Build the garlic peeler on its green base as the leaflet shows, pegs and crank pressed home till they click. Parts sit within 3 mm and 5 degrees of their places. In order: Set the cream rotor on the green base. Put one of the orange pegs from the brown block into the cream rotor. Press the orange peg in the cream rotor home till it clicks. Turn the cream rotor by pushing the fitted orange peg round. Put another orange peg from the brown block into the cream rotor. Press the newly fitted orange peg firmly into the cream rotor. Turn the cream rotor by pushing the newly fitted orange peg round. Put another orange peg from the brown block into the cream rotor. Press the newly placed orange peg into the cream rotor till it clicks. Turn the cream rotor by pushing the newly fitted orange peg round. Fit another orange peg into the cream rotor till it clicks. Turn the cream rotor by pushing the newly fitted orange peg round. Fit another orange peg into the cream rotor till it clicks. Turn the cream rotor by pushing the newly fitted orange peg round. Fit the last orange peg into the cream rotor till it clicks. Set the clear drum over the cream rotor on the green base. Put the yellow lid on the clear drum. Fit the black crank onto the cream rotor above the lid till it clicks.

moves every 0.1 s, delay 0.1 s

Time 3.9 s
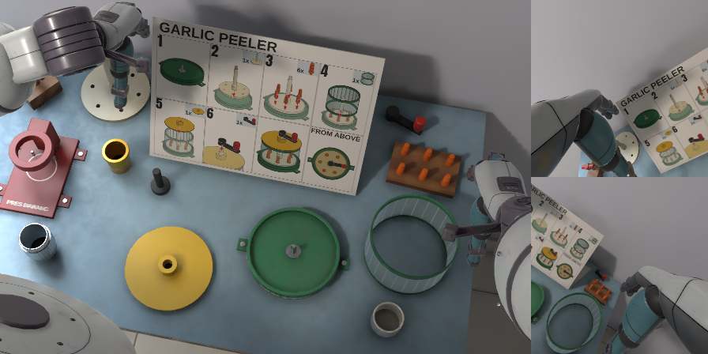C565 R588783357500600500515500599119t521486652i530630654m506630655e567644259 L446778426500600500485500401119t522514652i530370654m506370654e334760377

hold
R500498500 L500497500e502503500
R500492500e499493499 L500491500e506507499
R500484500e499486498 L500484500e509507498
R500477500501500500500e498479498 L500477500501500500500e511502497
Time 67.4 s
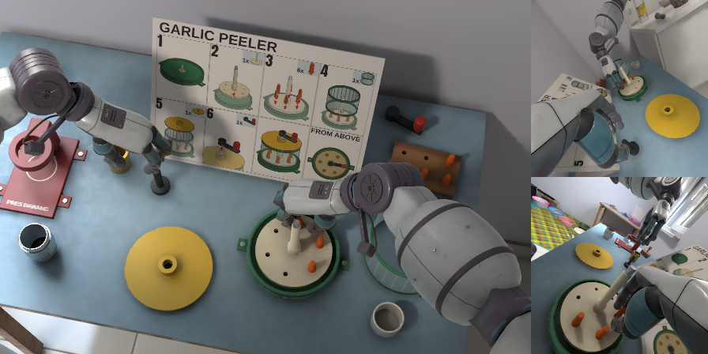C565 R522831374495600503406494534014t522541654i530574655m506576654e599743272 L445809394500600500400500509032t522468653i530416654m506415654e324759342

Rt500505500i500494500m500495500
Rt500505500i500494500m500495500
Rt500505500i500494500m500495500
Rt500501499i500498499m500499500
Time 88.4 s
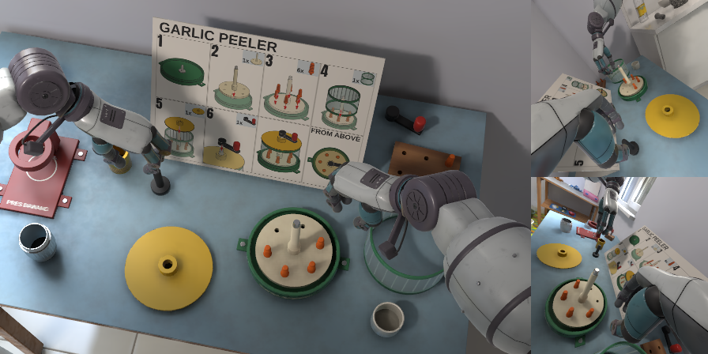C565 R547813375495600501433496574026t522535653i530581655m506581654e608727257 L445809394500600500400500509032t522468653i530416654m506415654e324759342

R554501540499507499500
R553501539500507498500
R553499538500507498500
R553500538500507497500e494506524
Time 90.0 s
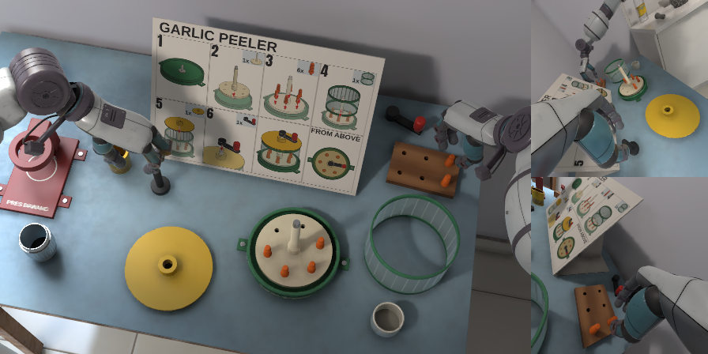C565 R595827409500600500451500587026t522535653i530581655m506581654e597741282 L445809394500600500400500509032t522468653i530416654m506415654e324759342

hold
R500504500t500503500i500496500m500497500
R500509500t500504500i500495500m500495500
R500516499t500504500i500494500
R500519500t500504500i500494500m500495500
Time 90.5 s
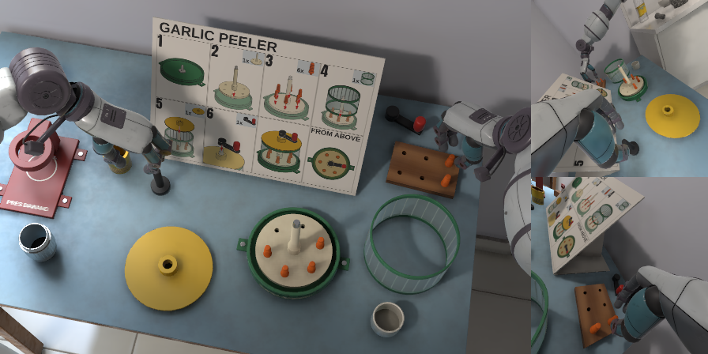C565 R595830409500600500451500587019t522538653i530577655m506577654e596742283 L445809394500600500400500509032t522468653i530416654m506415654e324759342

R500518500t500504500i500494500m500495500
R500514500i500494500m500495500
R500507500t499504500i500494500m500495500
Rt499504500i500494500m500495500
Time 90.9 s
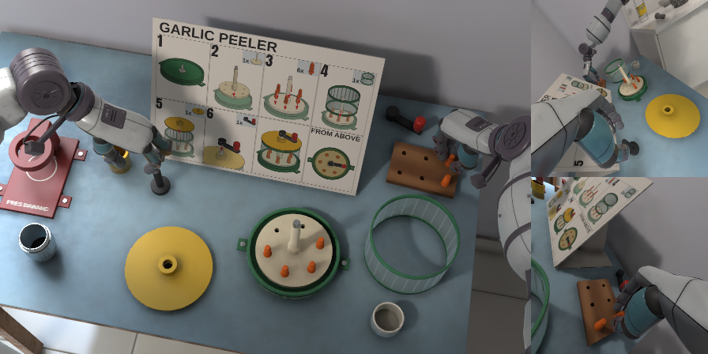C565 R595836409500600500451500587008t522542653i530570655m506571654e595745284 L445809394500600500400500509032t522468653i530416654m506415654e324759342

Rt500504500m500495500
R500498500t500501500i500498499m500499500
R500489500t501506498i500495498m500499499
R499477500500499500500t501512496i500492497m500497498
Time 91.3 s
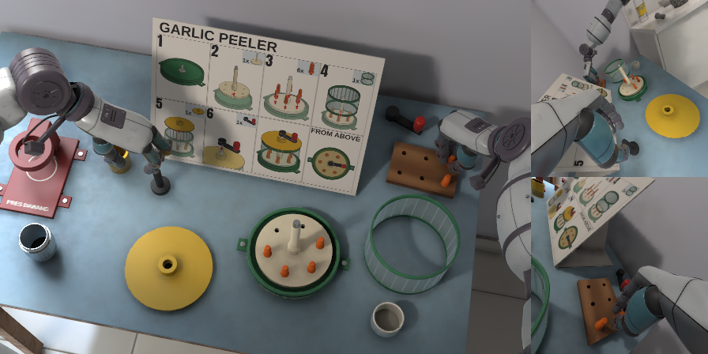C565 R595836409500600500451500587003t521544654i530566655m506568655e595745283 L445809394500600500400500509032t522468653i530416654m506415654e324759342

R495460498501496500500t501515495i500491496m500495497
R487453493501492501500t500508497i499496498m501496497e513478489
R469464484500489502500t500508498i499497499m501494497
R451483476500487502500i499495499
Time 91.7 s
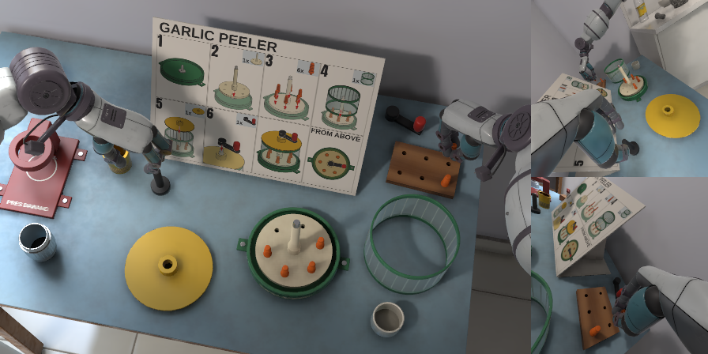C565 R592820408500600501445499583000t522548652i530561653m506569654e600737278 L445809394500600500400500509032t522468653i530416654m506415654e324759342

R440499470500485502500t500509497i500493498m501492497
R439500470501484503500t501512496m501493497
R439499470501483503500e504498488
R438500469500482503500i499493497e502499492
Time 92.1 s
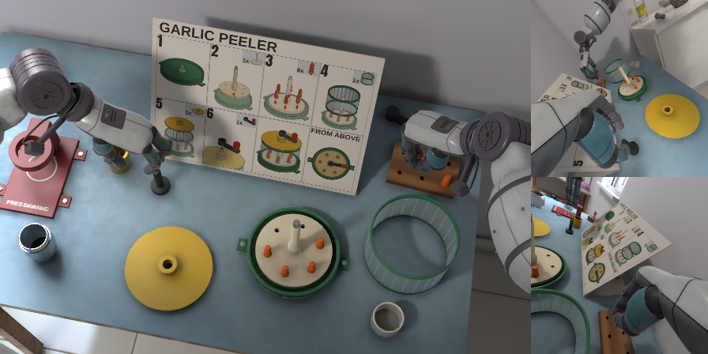C565 R569818396498600502429497570000t522548652i530561654m506569655e602736271 L445809394500600500400500509032t522468653i530416654m506415654e324759342

R438501469500482503500e501501495
R437502469500482503500
R438502470500483503500
R439501471500485503500
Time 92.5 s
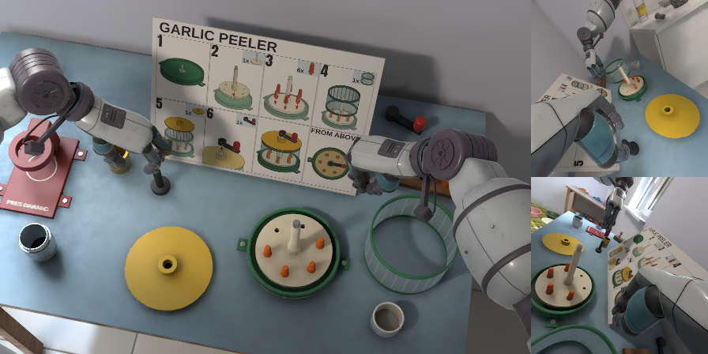C565 R544818384495600502414494551000t522548652i530561654m506569655e602737269 L445810394500600500400500509032t522468653i530416654m506415654e324759342

R445510473500487503500
R454521477500488502500
R473528486500492502500e493514507
R489527495500495502500
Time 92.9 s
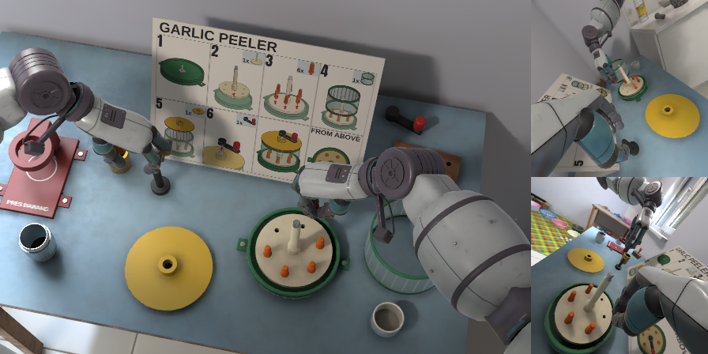C565 R524823374492600502407492535000t522548652i530561654m506569655e600742271 L445809394500600500400500509032t522468653i530416654m506415654e324759342

R500518500
hold
hold
hold
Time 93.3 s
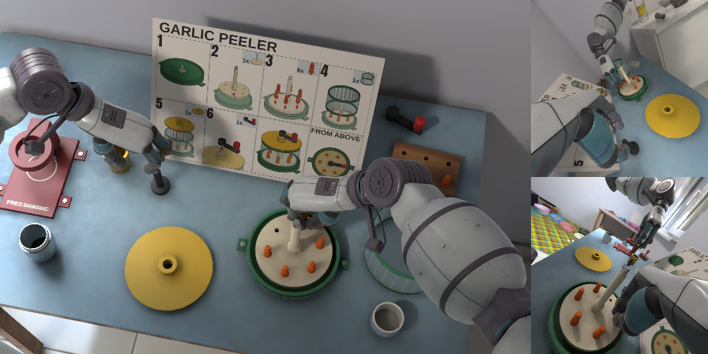C565 R523829374491600502406491533000t522548652i530561654m506569655e599744271 L446809394500600500400500509032t522468653i530416654m506415654e324759342

hold
R499502500500500499500t502516495i499491496m500492497
R499503500501500498500t502517494
R499505499i499490496
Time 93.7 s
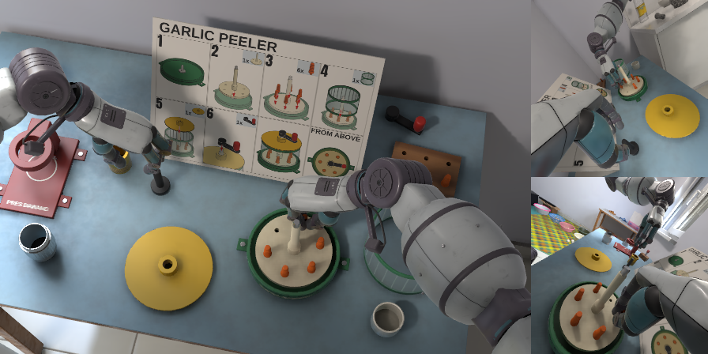C565 R523830374491600502406491533000t522548652i529561654m505568655e599744272 L445809394500600500400500509032t522468653i530416654m506415654e324759342

R500506499m501491496
R500508500t502517494
R500510500
R501512500
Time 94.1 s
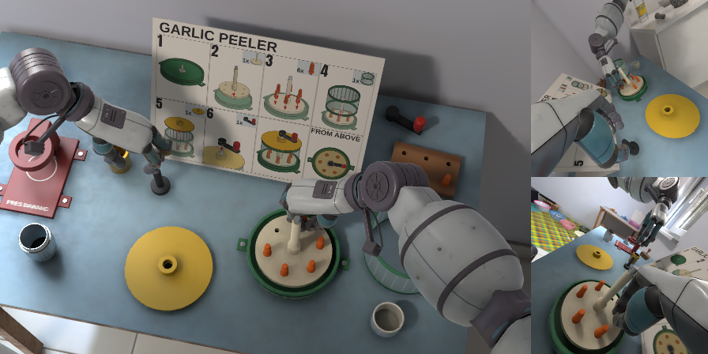C565 R523832374492600503406492533000t521548652i529561654m505568655e599745272 L445809394500600500400500509032t522468653i530416654m506415654e324759342

R501514500
R501513500
R500508500
R501504500m501492497
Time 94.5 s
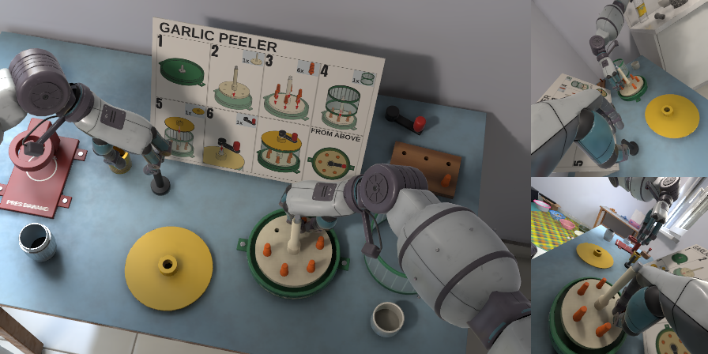C565 R523834374492600503406492533000t521548652i529561654m505568654e598746272 L445809394500600500400500509032t522468653i530416654m506415654e324759342

R500501500
R500501500
R500501500
hold
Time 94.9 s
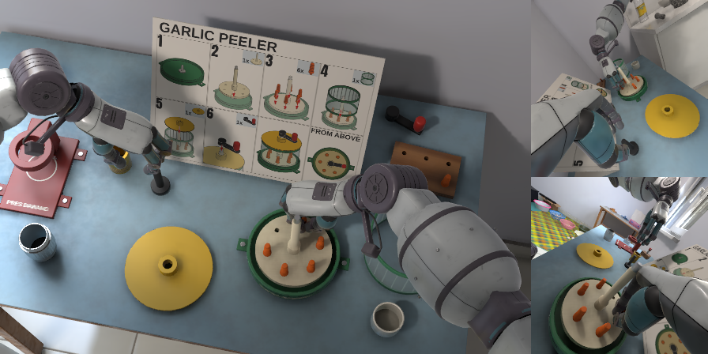C565 R523833374492600503406492533000t521548652i529561654m505568655e598746272 L445809394500600500400500509032t522468653i530416654m506415654e324759342

hold
hold
R500501500500499500500t501509497i500495498m501496498
R500501499500498500500t500501500i500499500m500499500
Rt500499500i500501500m500501500
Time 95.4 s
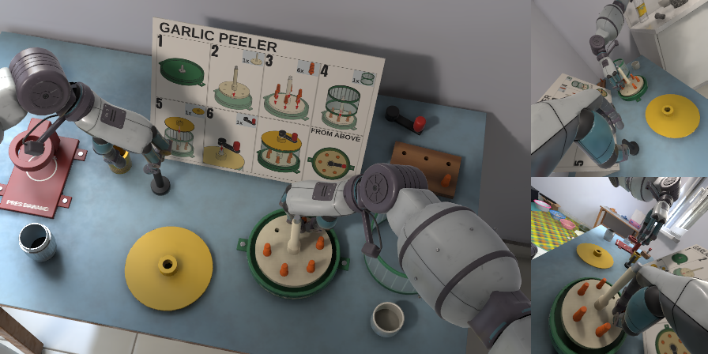C565 R523833374492600503406492532000t521547653i529561654m505568655e598746272 L445809394500600500400500509032t522468653i530416654m506415654e324759342

hold
R499502499t500500499i500502500m500501500
Rt501499500m500501500
R498501500t501496500i499507500m500505499
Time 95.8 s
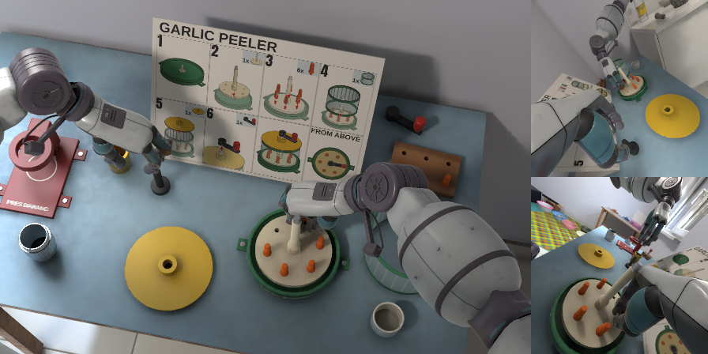C565 R523833374492600503405492531000t520546652i529562654m505570655e598746272 L445809394500600500400500509032t522468653i530416654m506415654e324759342

R497500501t501492500i500519501m501509499
R497499502t500489500i500524500m501513498
R498498503i501522500m502510499
R501495507499500498500t500496501i501506500m501503500
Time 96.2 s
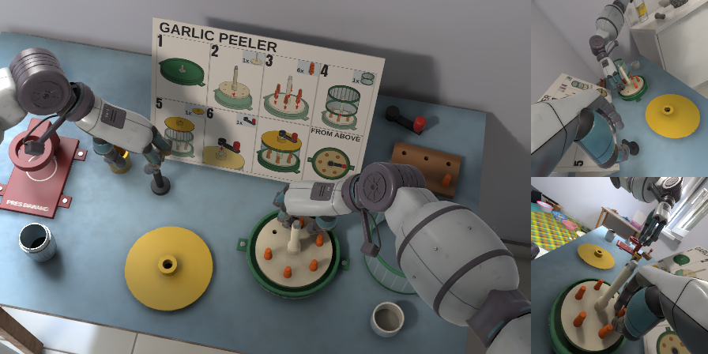C565 R522833374492600503405492531025t521536653i529582654m505582654e598747272 L445809394500600500400500509032t522468653i530416654m506415654e324759342

R505493509499501497500t500500501i501497501m500498501
R512494506499506498500i500494501
R519498498499513499500
R524500488500520500500i500498500m500499500
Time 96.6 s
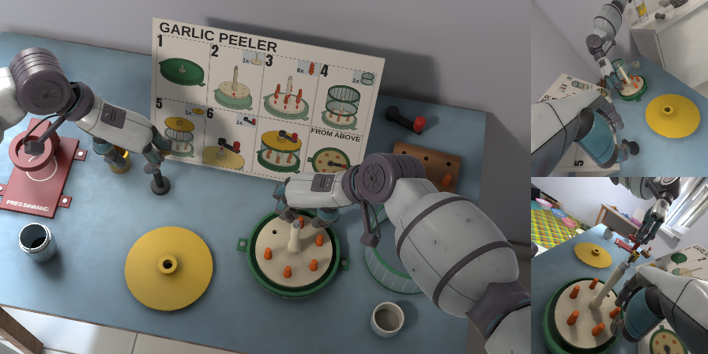C565 R525831377495600502407495536027t521535654i530582655m506582654e599744272 L445809394500600500400500509032t522468653i530416654m506415654e324759342

R524500481501523500500e517477467
R521500477501523500500
R515498478500520500500
R507487486500512500500
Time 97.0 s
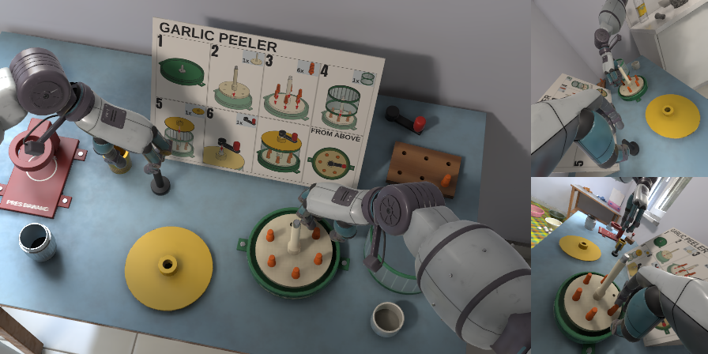C565 R534831369496600503422495563026t521535654i530581655m506581654e605736259 L446809394500600500400500509032t522468653i530416654m506415654e324759342

R503473495500505500500
R506458504500502500500
R515453508499504500500
R532465519499506499500
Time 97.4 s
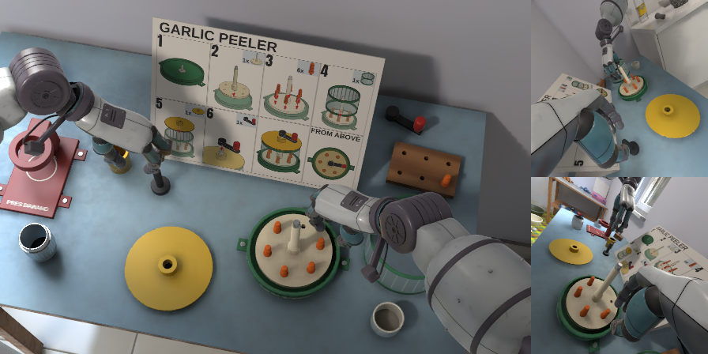C565 R536819368497600503428495569026t521535654i530581655m506581654e608728255 L445809394500600500400500509032t522468653i530416654m506415654e324759342

R549485527499507499500
R559499533499507499500
R561501535499508500500e498501511
R561500535499509499500
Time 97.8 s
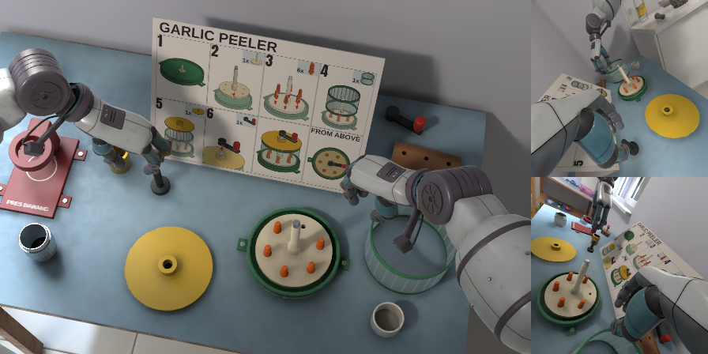C565 R555813378498600502435497576026t521535654i530581655m506581654e608727257 L445809394500600500400500509032t522468653i530416654m506415654e324759342

R561499534499509498500
R560501532499509498500
R558504532499508498500
R548517527500507498500
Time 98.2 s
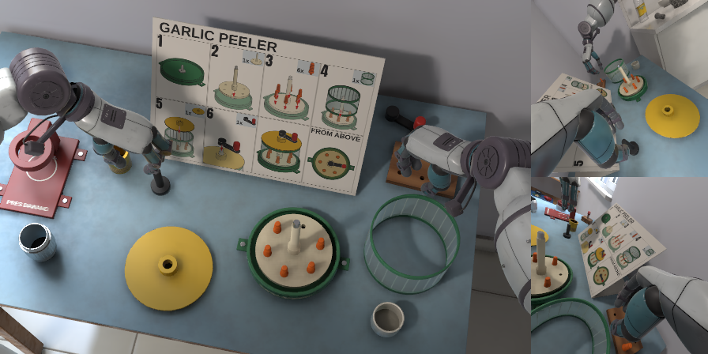C565 R580813391498600501445499583026t521535654i530581655m506581654e605731264 L445809394500600500400500509032t522468653i530416654m506415654e324759342

R534533519500506498500
R518540509500504499500e492516514
R506533504500503499500
R501518500
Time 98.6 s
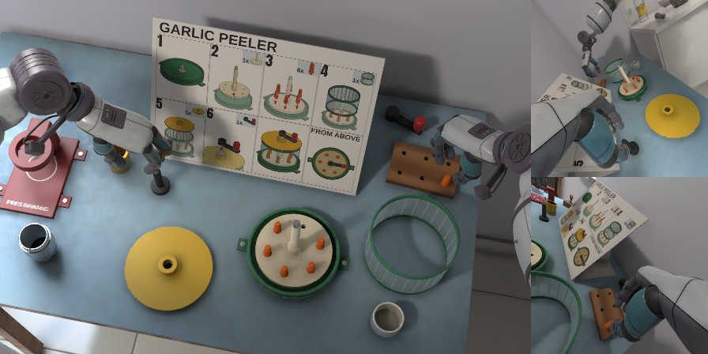C565 R592824398499600500450500587026t521535654i530581655m506581654e602737271 L446810394500600500400500509032t522468653i530416654m506415654e324759342

hold
hold
R499501500
hold
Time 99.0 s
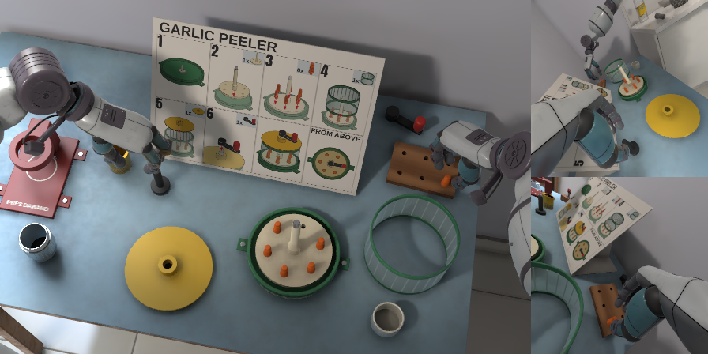C565 R592827398500600500451500587026t521535654i530581655m506581654e602738271 L445809394500600500400500509032t522468653i530416654m506415654e324759342

hold
R500504500t500503500i500498500m500498500
R500509499t500506500i500495500m500495500
R500516499t500506500i500495500
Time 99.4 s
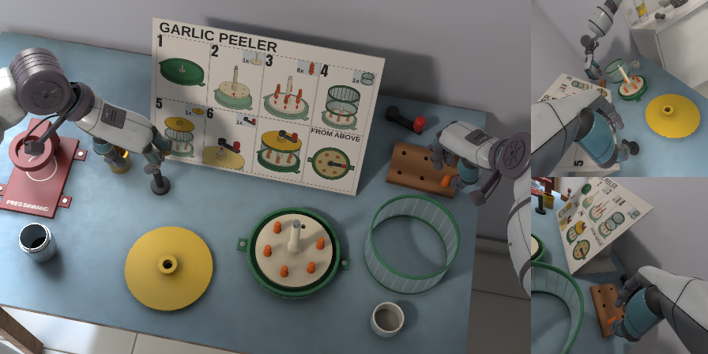C565 R592828398500600500451500587023t521536654i530580655m506580654e601738271 L445809394500600500400500509032t522468653i530416654m506415654e324759342

R500519500t500506500i500495500m500495500
R500518500t500506500i500495500m500495500
R500514500t500506500i500495500m500495500
R500507500t500506500i500494500m500495500
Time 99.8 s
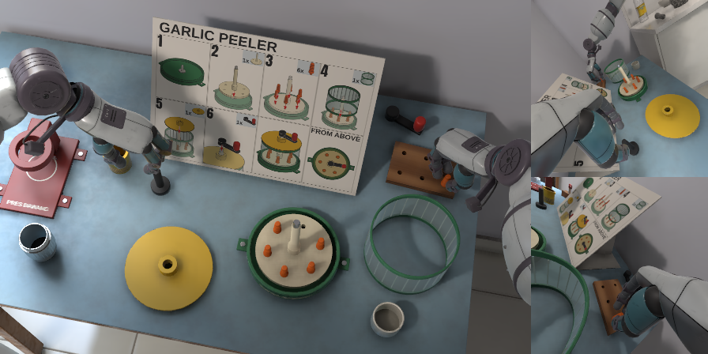C565 R592835398500600500451500587009t521544654i530573655m506573655e600742272 L445809394500600500400500509032t522468653i530416654m506415654e324759342

Rt500506500i500494500m500495500
Rt500501499i500494500m500500499
R500499500t500505498i500498499m500499499
R500490500500499500500t501511496i500496497m500496498
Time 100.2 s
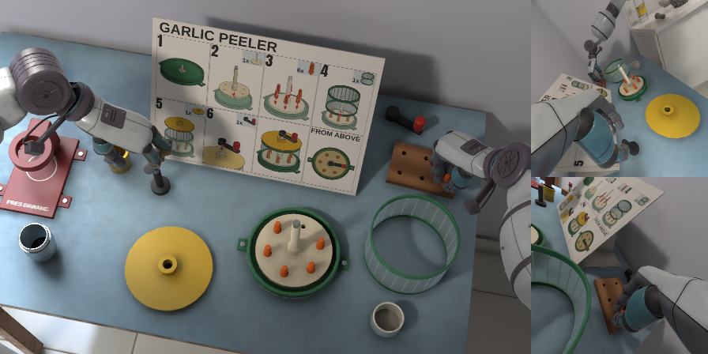C565 R592836398500600500451500587002t521547654i530567655m506571655e600742272 L445809394500600500400500509032t522468653i530416654m506415654e324759342

R500476500500498500500t501515495i499494497m500494498
R499457500500495500500t501511497i500496498
R494446498501493501500t500508497e510476493
R477451492501490501500t500508497i500497499m501493497
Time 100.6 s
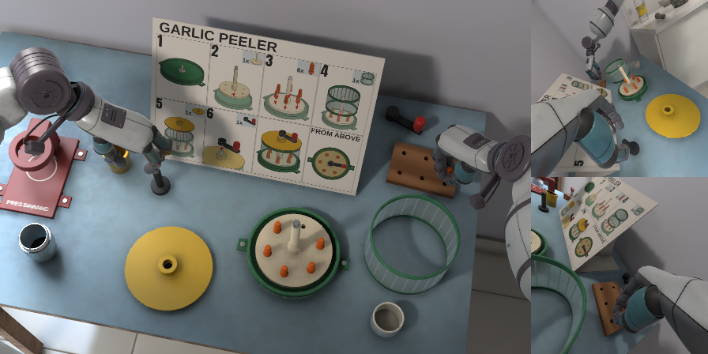C565 R591825398500600500447500585000t523551653i530565653m505571655e603736270 L446809394500600500400500509032t522468653i530416654m506415654e324759342

R458465485501487502500t499509497i499496499
R442485479500485502500t499511496i499495498m501493497
R437494478500484502500t499512496
R434500476500483502500i500494498e501501496
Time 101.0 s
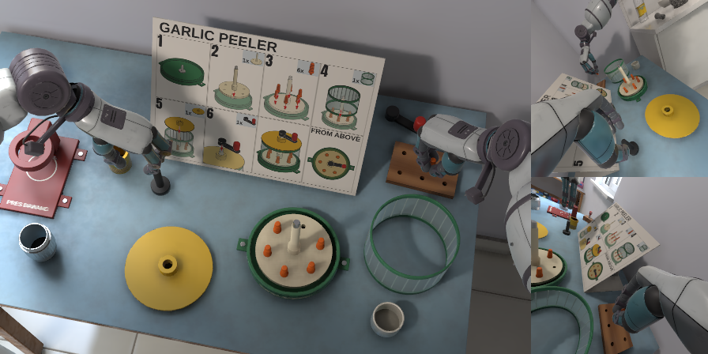C565 R574812392499600502433498575000t522551653i530565653m505571655e605732265 L445809394500600500400500509032t522468653i530416654m506415654e324759342

R434500476501483503500i500494498m501492497e500502499
R434501476501483503500e499504501
R434500477501483503500e497507504
R433501477500484503500e495510507
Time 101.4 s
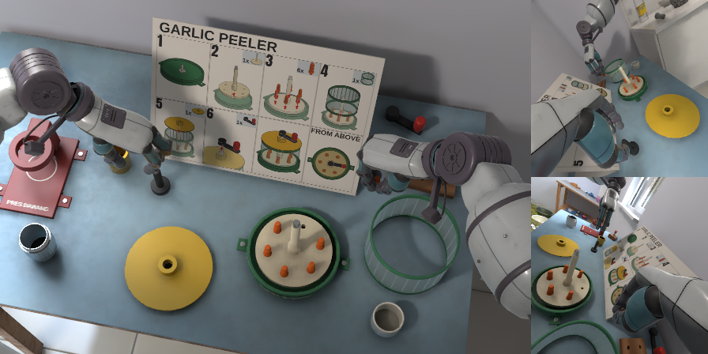C565 R549812383496600503418495557000t523551653i530564653m505571655e605733265 L445809394500600500400500509032t522468653i530416654m506415654e324759342

R436505477500485503500e494512509
R450523481500487502500
R466541487500489502500
R483544494500493502500
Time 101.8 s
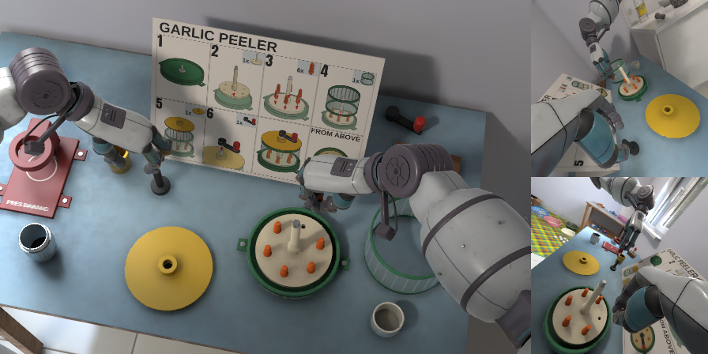C565 R526818374493600503409493540000t522551653i530565653m505571655e602740269 L445809394500600500400500509032t522468653i530416654m506415654e324759342

R494534498500496501500t498512496m501492496
R500518500500498501500
R500507499
hold
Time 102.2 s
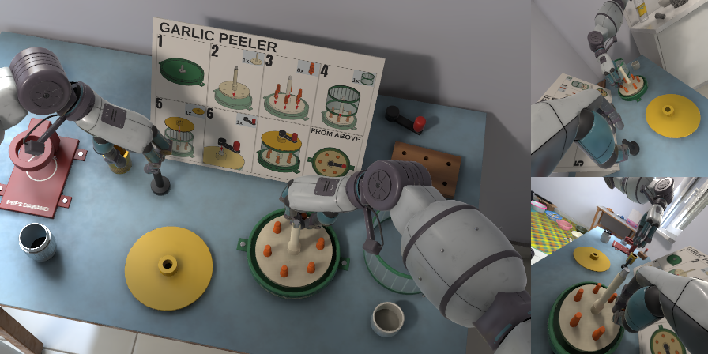C565 R523829374491600502407491535000t522551653i530563653m505571655e599745270 L446809394500600500400500509032t522468653i530416654m506415654e324759342

R500500500
hold
hold
R501501499503500501500t498514495i499493497m501491496
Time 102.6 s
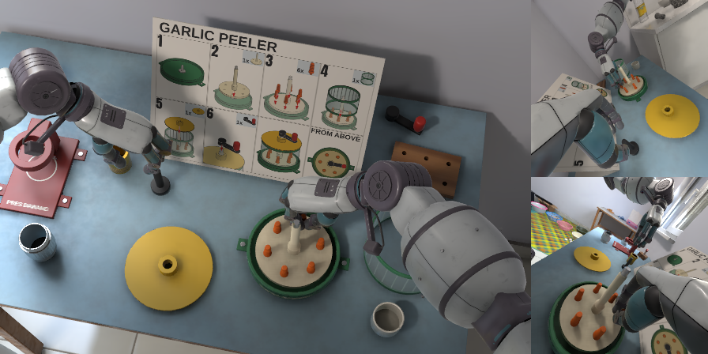C565 R523829374491600502407491535000t522551653i530564653m505571655e599745270 L445809394500600500400500509032t522468653i530416654m506415654e324759342

R503503498505500502500t498516494i499492496m501491495
R503505497504500502500m501490495
R502507499
R500508501
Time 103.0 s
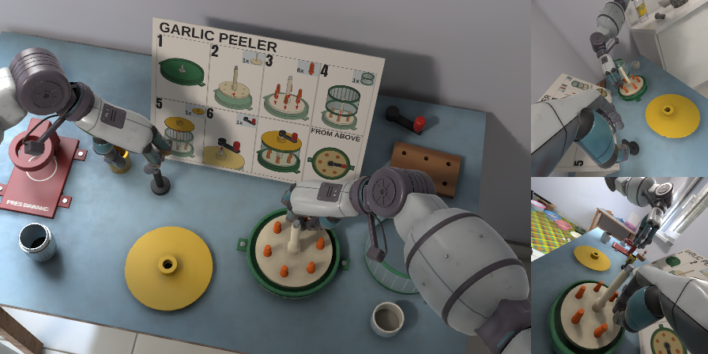C565 R524831373489599507407487534000t521551653i530564653m505571655e600746267 L445809394500600500400500509032t522468653i530416654m506415654e324759342

R500510501
R501512500
R501514500
R500513499
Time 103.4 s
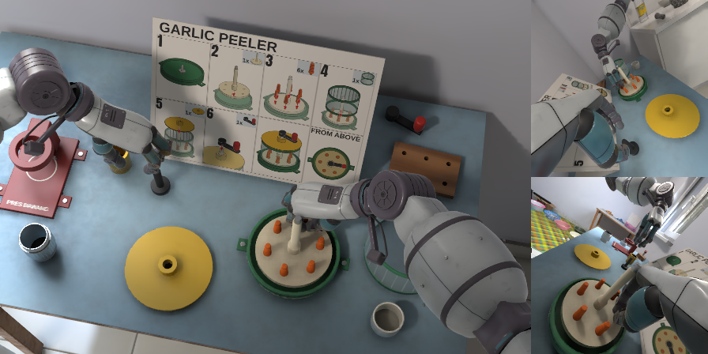C565 R524833374489599507407487534000t521551653i530564653m505571654e599747268 L445809394500600500400500509032t522468653i530416654m506415654e324759342

R500508500e500500502
R500504500t502518493m501492497
R500501500
R500501500
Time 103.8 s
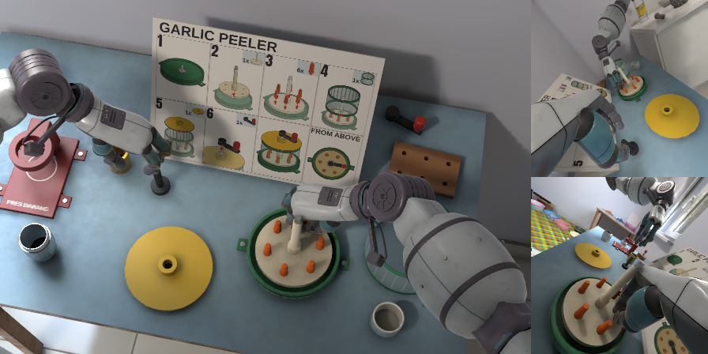C565 R524834373489599507407487534000t521551653i530564653m505571654e599746268 L445810394500600500400500509032t522468653i530416654m506415654e324759342

R500501500
hold
hold
hold
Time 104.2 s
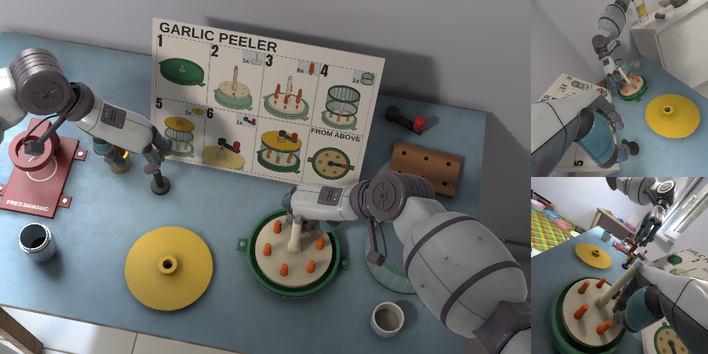C565 R524833373489599507407487534000t522551653i530564653m505571655e599746268 L445809394500600500400500509032t522468653i530416654m506415654e324759342

R500501499500499500500t501509497i500496498m500496498 Lt500498500i500502500m500503500
R500501499500498500500t499500500i500499500m500499500 Li500501500m500501500
Rt500499500i500501500m500501500 Lt500492499i500505499m500502500
R499501499t500499500 Lt500499500i500501500
Ri500501500m500501500 Lt500497500i500503500m500502500
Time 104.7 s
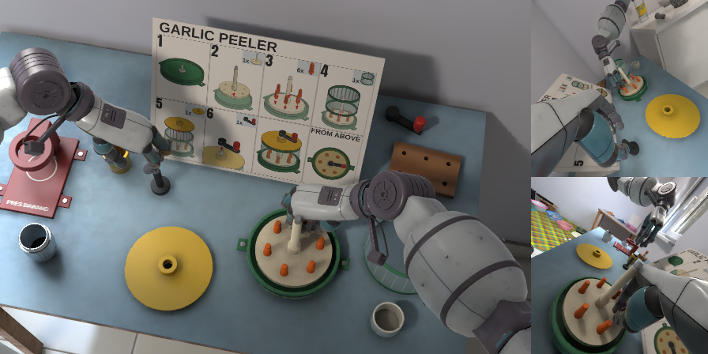C565 R524833373489599507406487533000t521549653i530565653m505573655e599746268 L445809394500600500400500509025t522464652i530419654m506417654e324759342

Rt501499500i500502500m500501500 Lt501491498i500507499m500504499
R498501500t501495500i500506501m501505500 Lt500500501i500501500m500501500
R497501501t500490500i500514501m501508499 L501499500t499505501i500497501m500499501
R497499502t500488500i499519501m501511499 L507491501500499500500m500498501
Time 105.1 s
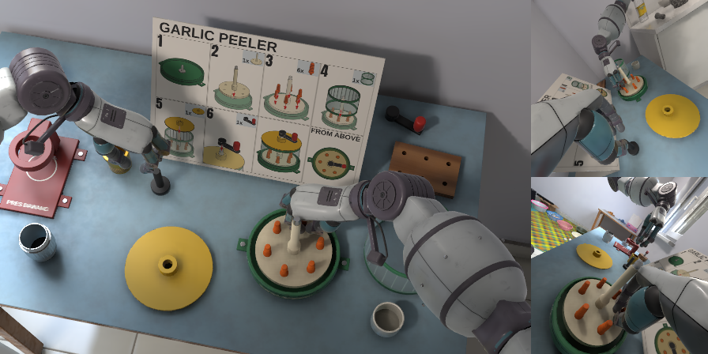C565 R523834373489599507406487533006t522546653i530569653m505576655e599747268 L445809394500600500400500509019t522460652i530422654m506420654e324759342

R498495503i500512501m500505500 L517484501500498499500
R498485502t500495500i500503501m500500501 L536486503501497497500t500501500i500499500
R501475501i500497500m500497500 L554494503501496496500e535509517
R510464502499501500500i500497500 L565499504501495495500e544512518
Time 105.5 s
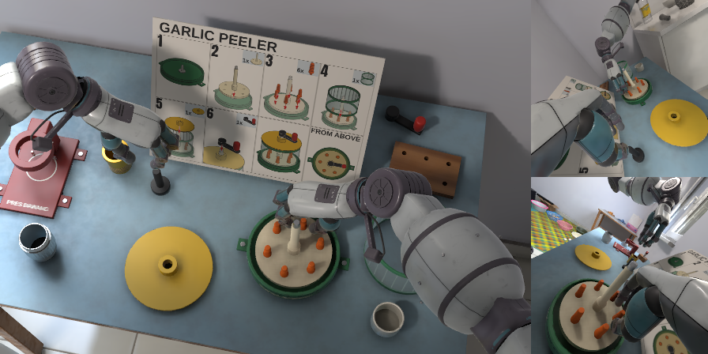C565 R522830374489599507406487533026t521536653i530583655m506583655e600745269 L455805395503600500400503506027t521466653i530419655m506418655e333761347

R521457504499503500500 L567499504501494495500
R534455507498505499500 L567501502501493494500
R544457509498507498500 L567501499502492493500
R549458510498509498500e511472490 L566500494502492492500
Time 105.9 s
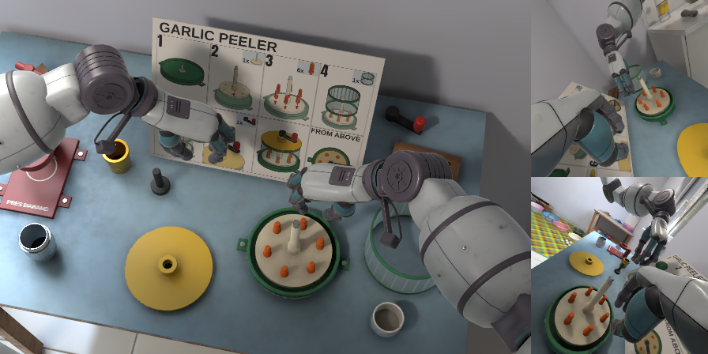C565 R532813376491599506408489537025t521536653i530581655m506581654e604735265 L482805396509600501400509497027t521466653i530418655m506418655e351767352

R549458511497510498500 L566500488502492492500
R550458511497510497500 L564500481502491492500
R549458510497510497500 L563501475502491492500
R549457510498510497500 L560500469502491492500
